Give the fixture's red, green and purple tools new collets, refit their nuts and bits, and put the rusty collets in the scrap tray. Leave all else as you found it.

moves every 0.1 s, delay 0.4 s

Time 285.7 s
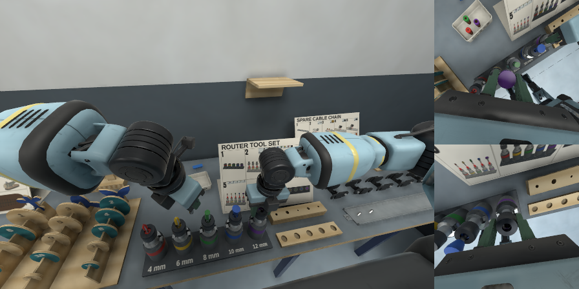C536 R536618316500600501600500505041e611544307 L484586306518595525582500443033e398529285 E490536

R497500499500554502500
R497500500500554502500
R497500500500554501500e500502500
R497500500500555501500
R497500501500555502500
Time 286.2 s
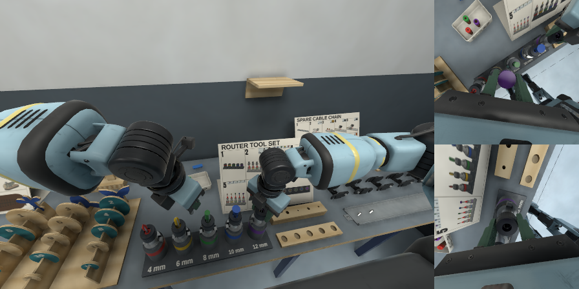C536 R536618315501600501554500416041e611545306 L484586306518595526582500443033e398529285 E490536

R497501501500554502500e501501499
R498501501501554501500
R498501502501554501500
R498501502500555501500
R498500502500555501500e500501501
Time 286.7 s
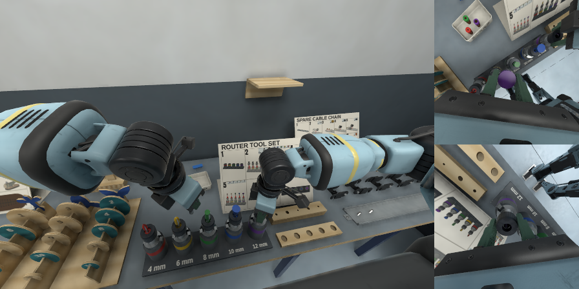C536 R536618315501600500454500411041e611546306 L484586306518595525582500443033e398529285 E490536

R498501502501554501500
R498501502501554501500
R499500502500555501500e501502499
R499500502500555501500
R499500502501554501500
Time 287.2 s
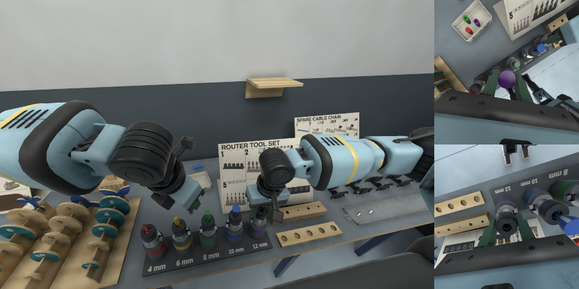C536 R536618315501600500400501495041e612547306 L484586306518595525582500443033e398529285 E490536

R500500502501554501500e501501499
R500500502500551501500
R500500501500532501500
hold
hold
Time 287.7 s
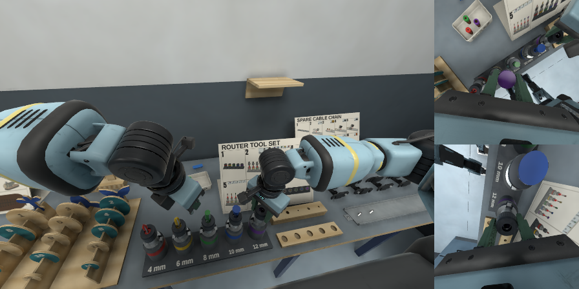C536 R536618315500600500445500583041e612549306 L484586306518595526582500443033e398529285 E490536

hold
R500500501501500500514
R500500501501500500513
hold
hold
R500500499500487500500
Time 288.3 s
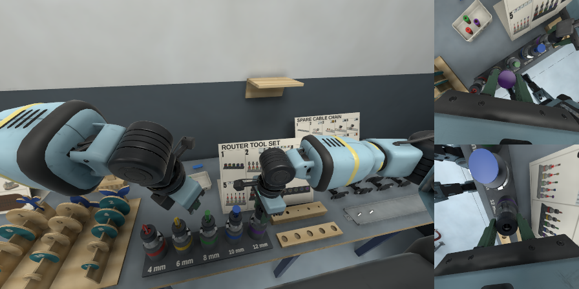C536 R536618315500600500480500598041e612549306 L484586306518595526582500443033e398529285 E490536

R500500500500465500500
R500500500500451500500e499496500
R500500500500447500500
R499500500500446500500
R500501500500446500500e500498500
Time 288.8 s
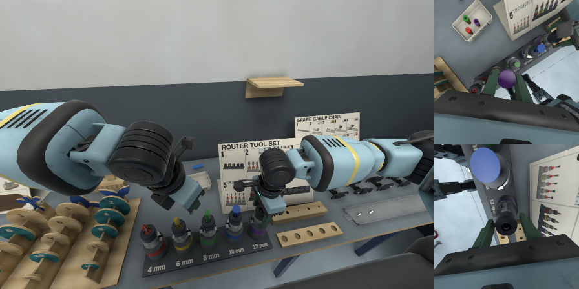C536 R536618315500600501473499596054e612549306 L484586306518595526582500443033e398529285 E490536

R500500500500445500500
R500500500500445499500
R500500500500446499500e498496501
R500500500500446500500
R500500500500445500500
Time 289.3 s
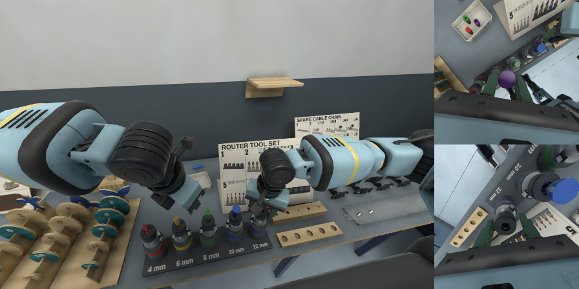C536 R536619315499600501404499529054e612548306 L484586306518595525582500443033e398529285 E490536

R500501499500445500500e499497501
R500500500501446500500
R500499500501446500500
R500499500500446500500e499497500
R500500500500446499500
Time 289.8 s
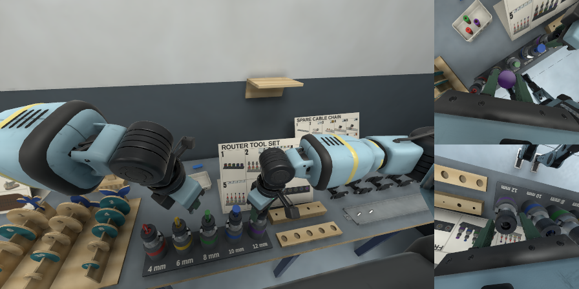C536 R536619316500600500427500432054e612547306 L484586306518595525582500443033e398529285 E490535

R500500500501445499500
R500500500500445500500e499497500
R500500500500446500500
R500500500500446500500
R500501500500446500500e499498501
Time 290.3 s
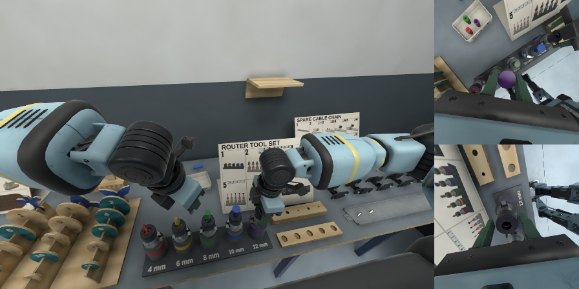C536 R536618315500600500522500402054e611545306 L484586306518595526582500443033e398529285 E490536

R500500500500446500500
R500499500501445500500
R500499500501445500500e500497499
R500500500500446500500
R500500500500446500500
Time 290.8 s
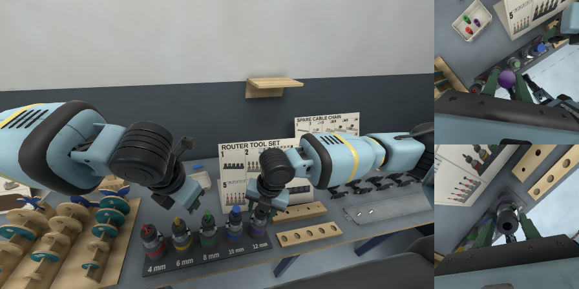C536 R536619315500600500595500470054e611544306 L484586306518595525582500443033e398529285 E490535

R500501500500446500500e499497501
R500500500500446500500
R500500500500458500500
R500499500500480500500
hold
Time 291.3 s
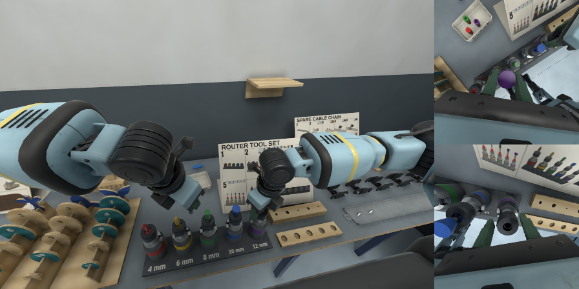C536 R536619315500600500574500568054e611544307 L484586306518595525582500443033e398529285 E490535

hold
R500500500500500500460
R500500500500500500460
R500500500500500500460
R500500500500500500460
